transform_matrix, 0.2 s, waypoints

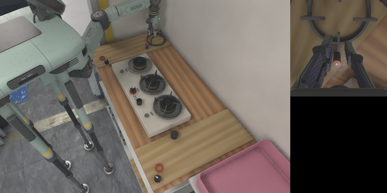R 856 74 901, -1 0 -100, 22 -98 0, 23. Base. Camera -59 -781 1763, 43 44 -79, 71 -70 -1
matrix: 0.976 0.218 -0.011 0.856 0.218 -0.976 -0.002 0.074 -0.011 0.000 -1.000 0.901; gripper: 0.023
base: 0.000 0.000 0.000

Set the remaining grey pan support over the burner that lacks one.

matrix: 0.977 0.211 0.000 0.858 0.211 -0.977 0.004 0.074 0.000 -0.004 -1.000 0.899
base: 0.000 0.000 -0.001
